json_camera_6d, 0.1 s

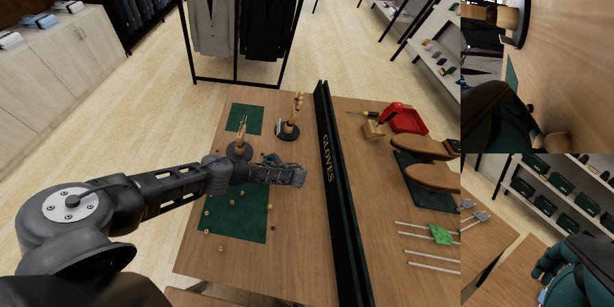R 484 454 175, 0 55 84, 100 6 -3, 56, tips 15 11 124, 24 82 125, 6 82 125, -10 41 66. L 169 63 881, -68 25 69, -26 80 -54, 3, tips 15 -35 124, 16 -62 125, 7 -43 71, -10 -40 62. Base. Head 53 56. Camera 1521, 0 -56 -83
{"right": {"position": [0.484, 0.454, 0.175], "rotation": [0.064, -0.834, 0.548, 0.998, 0.056, -0.032], "gripper": 0.056, "thumb": [0.015, 0.011, 0.124], "index": [0.024, 0.082, 0.125], "middle": [0.006, 0.082, 0.125], "ring": [-0.010, 0.041, 0.066]}, "left": {"position": [0.169, 0.063, 0.881], "rotation": [0.689, 0.543, 0.480, -0.258, 0.803, -0.537], "gripper": 0.003, "thumb": [0.015, -0.035, 0.124], "index": [0.016, -0.062, 0.125], "middle": [0.007, -0.043, 0.071], "ring": [-0.010, -0.040, 0.062]}, "base": [0.000, 0.000, 0.000], "head": [0.926, 0.979]}

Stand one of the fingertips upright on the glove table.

{"right": {"position": [0.484, 0.454, 0.175], "rotation": [0.064, -0.834, 0.548, 0.998, 0.056, -0.032], "gripper": 0.056, "thumb": [0.015, 0.011, 0.124], "index": [0.024, 0.082, 0.126], "middle": [0.006, 0.082, 0.125], "ring": [-0.010, 0.041, 0.066]}, "left": {"position": [0.169, 0.063, 0.881], "rotation": [0.689, 0.543, 0.480, -0.258, 0.803, -0.537], "gripper": 0.000, "thumb": [0.017, -0.046, 0.120], "index": [0.017, -0.053, 0.122], "middle": [0.007, -0.043, 0.068], "ring": [-0.010, -0.040, 0.059]}, "base": [0.000, 0.000, 0.000], "head": [0.926, 0.979]}
